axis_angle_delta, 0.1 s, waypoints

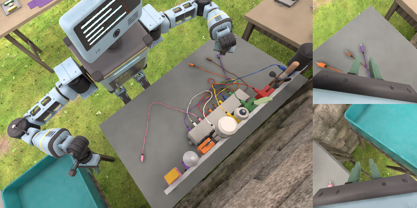R 443 -468 138, 38 -31 -87, -63 -78 0, 26. L 349 553 131, -28 42 -86, 84 55 0, 26. Base. Camera 730 -118 972, -40 14 -90, 61 78 -16

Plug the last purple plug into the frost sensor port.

right position: 0.0 0.0 0.0; rotation: 0.76 0.12 0.64 0.2
left position: -1.7 2.2 -4.1; rotation: 0.01 -0.01 1.00 21.1
